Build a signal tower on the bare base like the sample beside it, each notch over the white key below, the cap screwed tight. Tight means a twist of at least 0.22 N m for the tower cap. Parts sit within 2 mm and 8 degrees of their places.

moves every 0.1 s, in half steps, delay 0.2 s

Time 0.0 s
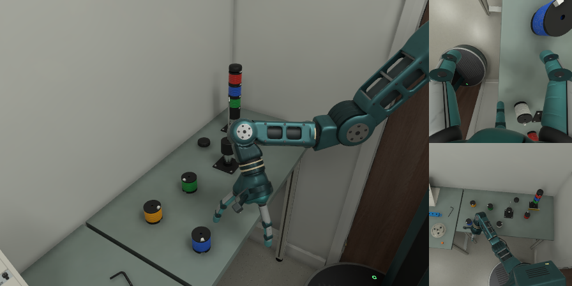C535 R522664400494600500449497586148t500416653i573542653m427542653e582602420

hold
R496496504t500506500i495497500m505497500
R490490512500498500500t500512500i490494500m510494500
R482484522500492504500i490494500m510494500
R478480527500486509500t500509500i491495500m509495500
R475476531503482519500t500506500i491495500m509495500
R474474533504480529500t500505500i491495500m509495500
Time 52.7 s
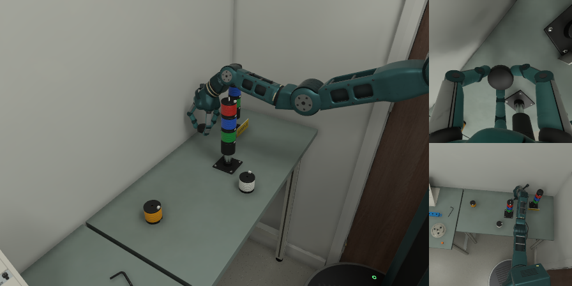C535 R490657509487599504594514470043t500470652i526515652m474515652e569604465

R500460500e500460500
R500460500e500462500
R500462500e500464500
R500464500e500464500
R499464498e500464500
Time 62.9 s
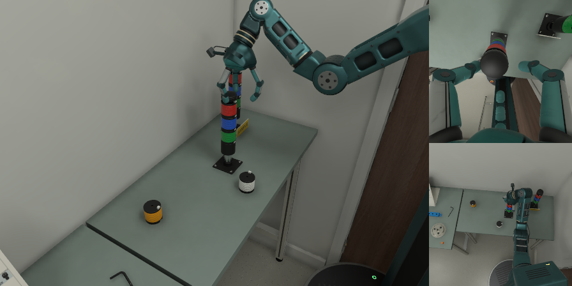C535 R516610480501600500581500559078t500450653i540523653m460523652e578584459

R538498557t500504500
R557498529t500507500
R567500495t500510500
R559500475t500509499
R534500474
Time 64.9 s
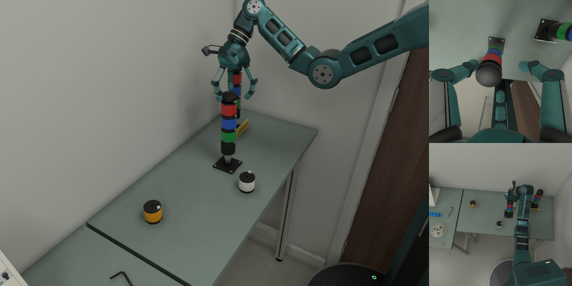C535 R514611486501600500581500558080t500447653i540523653m460523652e577582462

R563498509t500509499
R564498476t500511499
R549498442
R520498429
R481500436t500497501
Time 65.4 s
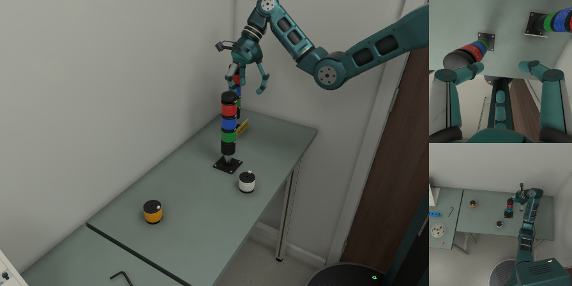C535 R527610487500600500582500557072t500459652i540523653m460523652e585588462

R451504456t500496501
R437504491t500493501
R436502524t500491501
R452502551
R480502562
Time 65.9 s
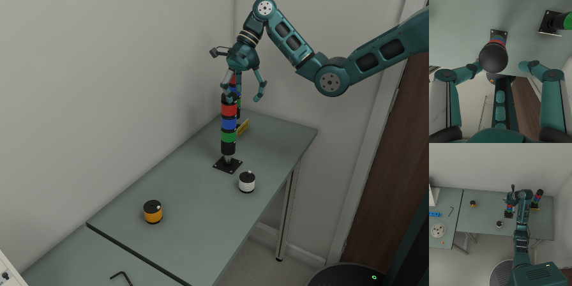C535 R517610478500600500581500559077t500451653i540523653m460523652e579586458

R512498559501502502500
R537496546t500504500
R552498523t500505500
R560498499t500507500
R557500471
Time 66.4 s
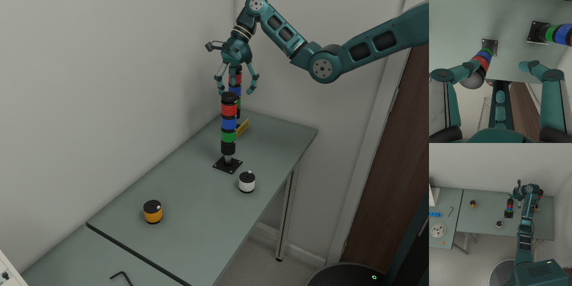C535 R519611492499600501582500557078t500450653i540523653m460523652e581583465

R544500449t500501500
R516500438t500499500
R488500441t500498500
R462502456t500496500
R447502475t500495500
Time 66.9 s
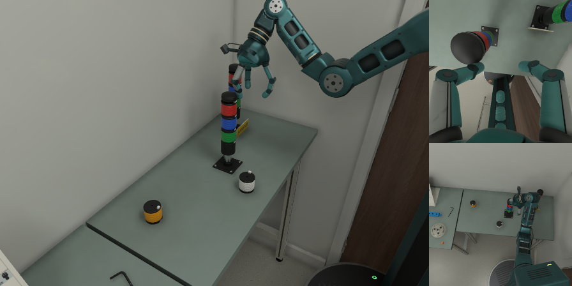C535 R528610482499600501582500558073t500458652i540523653m460523652e586590460

R438500498
R437500516501498502500t500495501
R450504512500486500500t500498500
R470504497500472500500t500499500
R487502491501464502500t500502500
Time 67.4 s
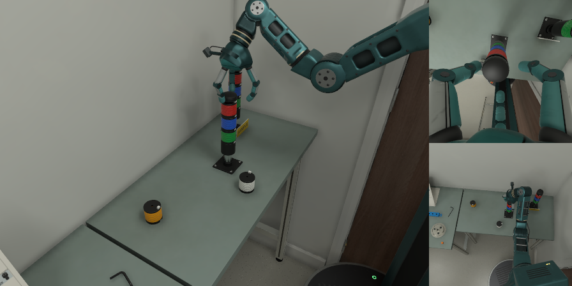C535 R513611478500600500578500562077t500452653i540523653m460523652e577583458

R497500495501464502500
R501498497500464500500
R500498500500466500500
R499500503498478501500
hold
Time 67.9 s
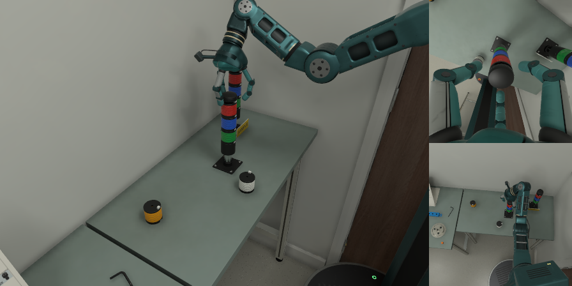C535 R512611477500600501554499584076t500454653i540523653m460523652e573578460

hold
hold
hold
hold
Rt500505500i495497500m504498501
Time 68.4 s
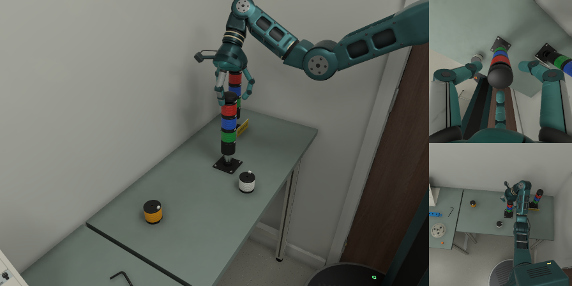C535 R512611477500600500551500586076t500454653i540523653m460523652e573578460

hold
Rt500505500
Rt500505500i495497500m505497500
Rt500505500i495497500m505497500
Rt500506500i495497500m505497500
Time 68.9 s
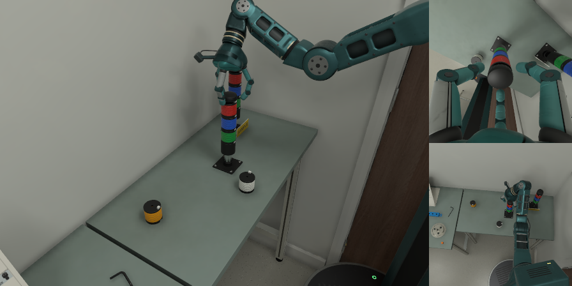C535 R511611478500600500551500586065t500459653i535520653m464521653e573578460

Rt500506500i495497500m505497500
Rt500506500i495497500m505497500
Rt500506500i495497500m505497500
Rt500506500i495497500m505497500
Rt500501500i499500500m505497500
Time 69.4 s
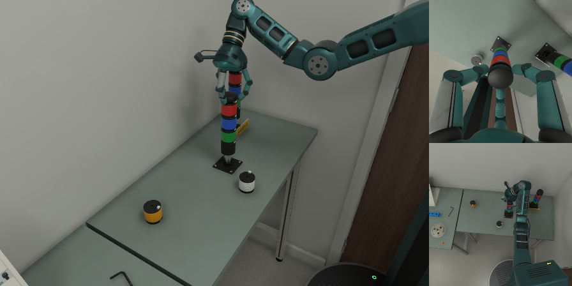C535 R511611478500600500551500586048t500468653i528516653m472516653e573578460

Rt500504498i495497498m505497498
Rt500510496i487493495m512493495
Rt500516494i481489491m517490492
R500500500500512500500t500516494i480488491m518490492
R500500500502534499500
R500498500500548500500i481489492
R500498500500552500500
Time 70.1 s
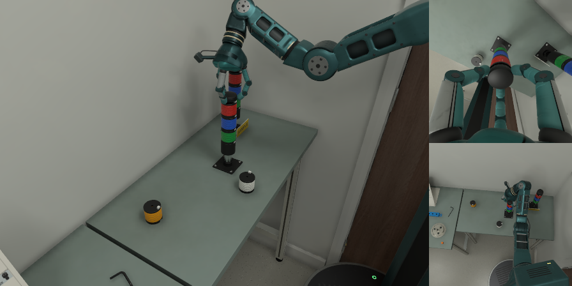C535 R511611478500600500557500582044t500469652i526515652m474515652e574579459

R500498500500554500500
R500498500501554502500
R502498499501554502500
R502498499500554500500
R500498500500552500500
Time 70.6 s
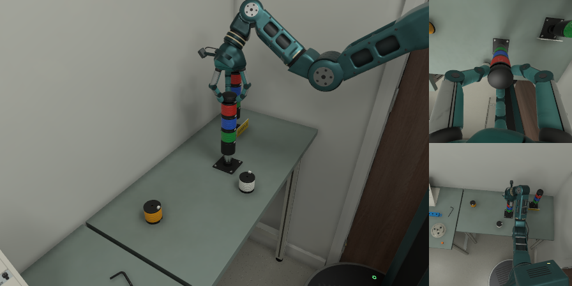C535 R511611477500600500589500545044t500469652i526515652m474515652e578586455

R500498500500552500500
R500498500502554499500
R500498500502554499500
R500498500501542502500
hold
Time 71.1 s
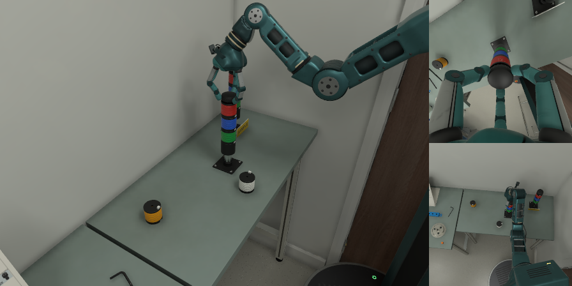C535 R511611477500600500600500497044t500470652i526515652m474515652e579589451

R500498500500504500500
hold
hold
hold
hold
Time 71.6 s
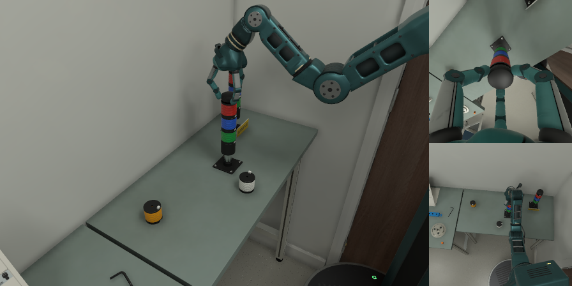C535 R511611477500600500599500484044t500470652i526515652m474515652e579590450

R502496499
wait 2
Rt500507498i491494497m509495497
Rt500499500i499500500m501500500
Ri501500500m499500500
Rt500499500i501501500m499501500
Rt500499500i502501500m498501500
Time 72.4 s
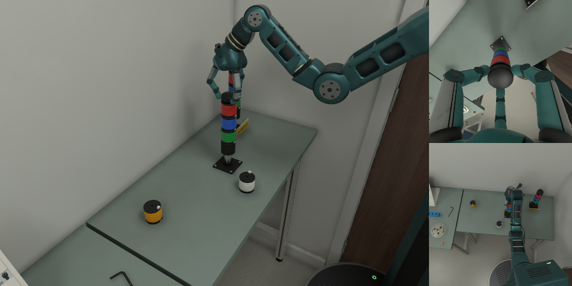C535 R511611477500600500599500484047t500468653i527516653m473516653e579590450

R500500500t500498500i502501500m498501500
Rt500496500i503502500m497502500
Rt500497500
Rt500499500
hold
hold
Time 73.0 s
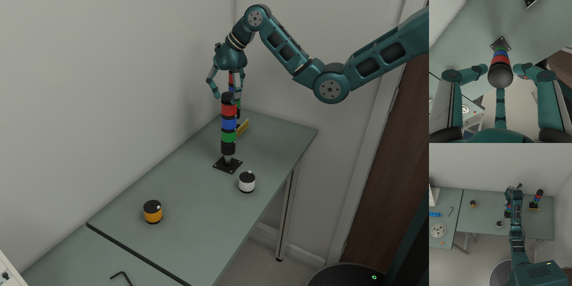C535 R511611477500600500599500484055t500464653i531518653m469518653e579589450

hold
hold
hold
R500502500
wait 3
R500500500500474500500
R500500500500448500500
R501498502500438500500
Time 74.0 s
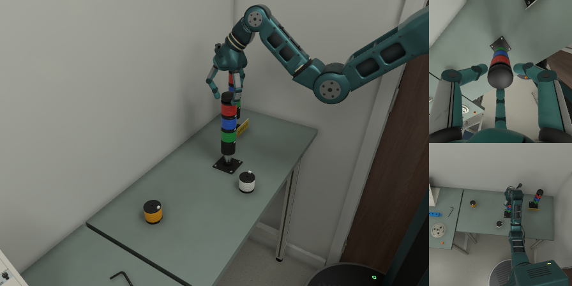C535 R511611477500600500600500491055t500464653i531518653m469518653e579589450

R501500502500436500500
R500500500500436500500
R500500500500436500500
R500500500500436500500
R500500500500436500500
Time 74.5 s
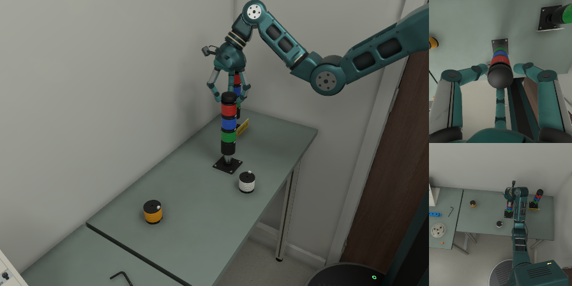C535 R511611477500600501590500543055t500464653i531518653m469518653e578586455

R500500500499436498500
R500498500499442498500
R500498500498464501500
hold
R500500500500498500500
